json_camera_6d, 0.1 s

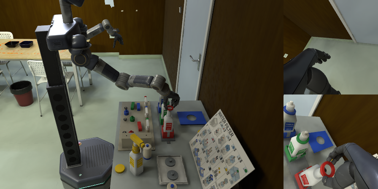R 171 73 1309, 0 85 52, 82 -30 49, 37, tips 15 20 125, 24 72 126, 6 72 126, -10 42 60, -21 40 55. L -219 -457 1993, 0 85 53, -59 43 -68, 96, tips 15 12 123, 21 -106 124, 4 -106 125, -13 -107 122, -28 -104 102. Base. Camera 986, 0 -85 -53
{"right": {"position": [0.171, 0.073, 1.309], "rotation": [-0.575, -0.425, 0.699, 0.818, -0.303, 0.489], "gripper": 0.037, "thumb": [0.015, 0.020, 0.125], "index": [0.024, 0.072, 0.126], "middle": [0.006, 0.072, 0.126], "ring": [-0.010, 0.042, 0.060], "little": [-0.021, 0.040, 0.055]}, "left": {"position": [-0.219, -0.457, 1.993], "rotation": [0.806, 0.317, -0.500, -0.592, 0.427, -0.683], "gripper": 0.096, "thumb": [0.015, 0.012, 0.123], "index": [0.021, -0.106, 0.124], "middle": [0.004, -0.106, 0.125], "ring": [-0.013, -0.107, 0.122], "little": [-0.028, -0.104, 0.102]}, "base": [0.000, 0.000, 0.000]}

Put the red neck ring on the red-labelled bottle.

{"right": {"position": [0.172, 0.075, 1.310], "rotation": [-0.576, -0.425, 0.698, 0.817, -0.304, 0.489], "gripper": 0.021, "thumb": [0.015, 0.025, 0.124], "index": [0.024, 0.069, 0.125], "middle": [0.006, 0.069, 0.125], "ring": [-0.010, 0.041, 0.060], "little": [-0.021, 0.040, 0.055]}, "left": {"position": [-0.219, -0.457, 1.993], "rotation": [0.806, 0.317, -0.500, -0.592, 0.428, -0.683], "gripper": 0.096, "thumb": [0.015, 0.012, 0.123], "index": [0.021, -0.106, 0.124], "middle": [0.004, -0.106, 0.125], "ring": [-0.013, -0.107, 0.122], "little": [-0.028, -0.104, 0.102]}, "base": [0.000, 0.000, 0.000]}
